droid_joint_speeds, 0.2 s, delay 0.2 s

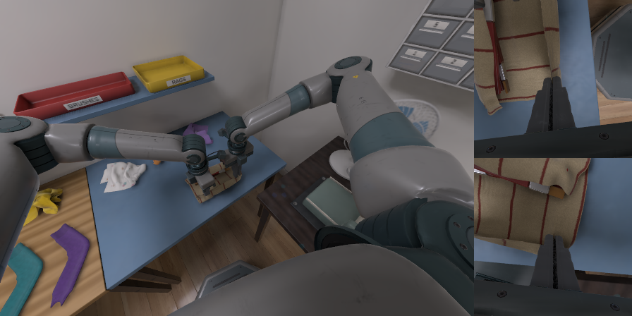R joints 95 39 -118 120 79 -67 70, 508 -188 59, 3 0 -100, 21 -98 0, 2. L joints 89 10 -109 110 81 -72 24, 473 -38 60, 2 0 -100, -98 -20 -2, 2. Torso joints 708. Base. Head -23 49. Camera 128 -31 650, 60 -25 -76, -38 -92 0

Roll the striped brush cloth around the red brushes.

[0.09, 0.03, 0.07, 0.03, 0.08, -0.04, -0.03, 1.00, 0.09, 0.01, 0.06, -0.01, 0.10, -0.07, -0.05, 1.00, 0.000, 0.000, 0.000, 0.00, 0.00, 0.00]
